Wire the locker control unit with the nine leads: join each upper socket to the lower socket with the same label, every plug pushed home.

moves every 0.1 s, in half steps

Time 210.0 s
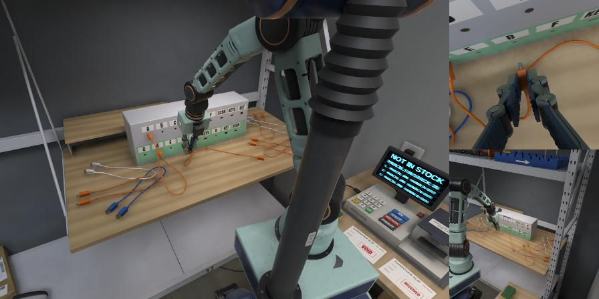C532 R472626449482594529585501552012e530507375

hold
hold
R492500514501498498500
R484498528
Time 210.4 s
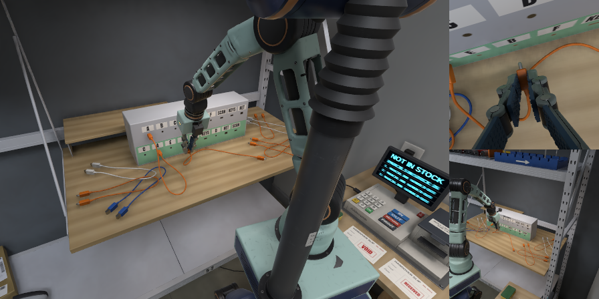C532 R471626451482594529585500553012e529508376

R482500527498498499500
R488500519
R492500514
R494500510502500501500
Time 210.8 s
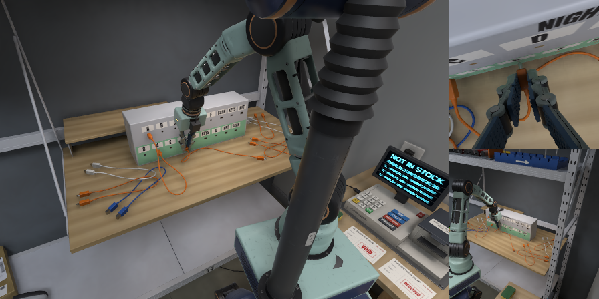C532 R468626455482594528585500553012e526510379

R494500510
R492502510
R490502513
R490502515
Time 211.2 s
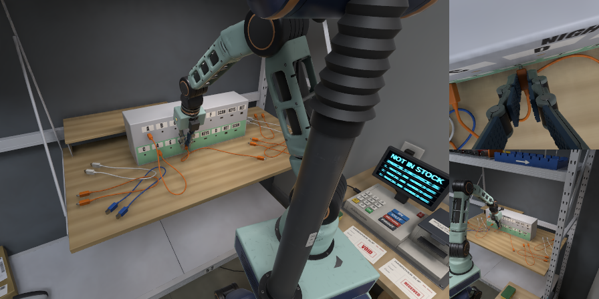C532 R468625457483594528585500553012e525510380

R489502517
R486502518
R490502513
hold
hold
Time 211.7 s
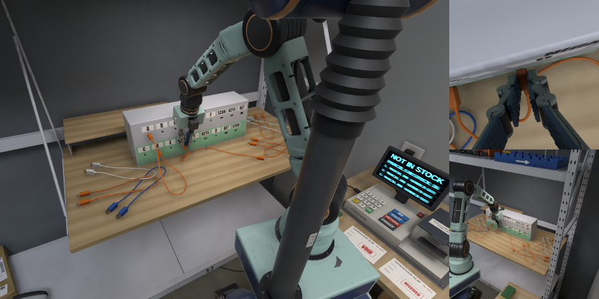C532 R467625458483595528585500553012e524511381

R496502505
R501502496
R502502494
hold
